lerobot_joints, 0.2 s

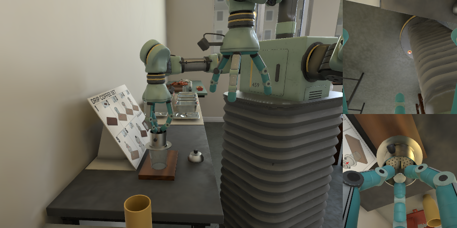R joints 88 21 -80 92 -134 123 116, 516 -70 164, 0 0 -100, -4 100 0, 17, tips 0 -17 146, 14 8 146, -15 8 146. L joints 115 39 -87 119 -104 119 -38, 385 158 305, 0 0 -100, 18 -98 0, 142, tips 0 82 147, 71 -41 147, -71 -41 147. Torso joints 344. Base. Camera 765 571 386, -41 -88 -25, -90 43 -2
{"right_j1.pos": 87.8, "right_j2.pos": 21.0, "right_j3.pos": -80.2, "right_j4.pos": 92.0, "right_j5.pos": -134.4, "right_j6.pos": 122.7, "right_j7.pos": 115.7, "right_grip.pos": 12, "right_thumb_x.pos": 0.0, "right_thumb_y.pos": -16.9, "right_thumb_z.pos": 145.6, "right_index_x.pos": 14.1, "right_index_y.pos": 8.1, "right_index_z.pos": 145.9, "right_middle_x.pos": -14.5, "right_middle_y.pos": 8.2, "right_middle_z.pos": 145.7, "left_j1.pos": 115.3, "left_j2.pos": 39.4, "left_j3.pos": -87.3, "left_j4.pos": 118.8, "left_j5.pos": -104.3, "left_j6.pos": 119.1, "left_j7.pos": -38.4, "left_grip.pos": 100, "left_thumb_x.pos": 0.0, "left_thumb_y.pos": 82.0, "left_thumb_z.pos": 146.6, "left_index_x.pos": 71.1, "left_index_y.pos": -41.0, "left_index_z.pos": 146.5, "left_middle_x.pos": -71.1, "left_middle_y.pos": -41.0, "left_middle_z.pos": 146.5, "t1.pos": 344.3, "forward.pos": 0.0, "left.pos": 0.0, "turn_left.pos": 0.0}

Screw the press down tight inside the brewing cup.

{"right_j1.pos": 91.7, "right_j2.pos": 21.3, "right_j3.pos": -86.2, "right_j4.pos": 91.8, "right_j5.pos": -126.9, "right_j6.pos": 115.7, "right_j7.pos": 79.6, "right_grip.pos": 12, "right_thumb_x.pos": 0.0, "right_thumb_y.pos": -16.1, "right_thumb_z.pos": 145.4, "right_index_x.pos": 13.4, "right_index_y.pos": 7.4, "right_index_z.pos": 145.8, "right_middle_x.pos": -14.0, "right_middle_y.pos": 7.6, "right_middle_z.pos": 145.5, "left_j1.pos": 115.3, "left_j2.pos": 39.4, "left_j3.pos": -87.3, "left_j4.pos": 118.8, "left_j5.pos": -104.3, "left_j6.pos": 119.1, "left_j7.pos": -38.4, "left_grip.pos": 100, "left_thumb_x.pos": 0.0, "left_thumb_y.pos": 82.0, "left_thumb_z.pos": 146.6, "left_index_x.pos": 71.1, "left_index_y.pos": -41.0, "left_index_z.pos": 146.5, "left_middle_x.pos": -71.1, "left_middle_y.pos": -41.0, "left_middle_z.pos": 146.5, "t1.pos": 344.3, "forward.pos": -0.1, "left.pos": -0.1, "turn_left.pos": 0.0}
